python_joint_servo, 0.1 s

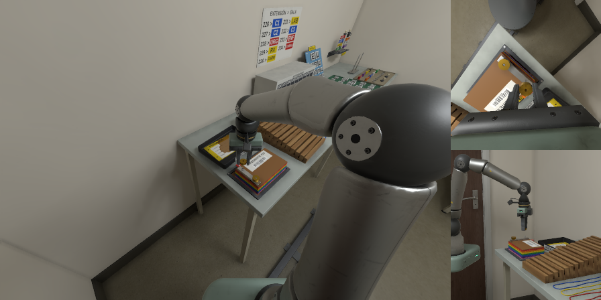R joints 20 12 35 109 -8 61 -163, 473 80 122, 0 0 -100, -1 100 0, 26. Torso joints 370. Base. Head 0 42. Camera 16 150 588, 74 0 -67, 0 -100 0
arm.servo_j([0.345, 0.217, 0.603, 1.895, -0.139, 1.068, -2.841])
arm.gripper.move(0.026)
torso.move(0.370)
base.move(0.000, 0.000, 0.000)
head.move(-0.001, 0.732)

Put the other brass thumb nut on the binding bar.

arm.servo_j([0.345, 0.218, 0.602, 1.896, -0.140, 1.065, -2.840])
arm.gripper.move(0.001)
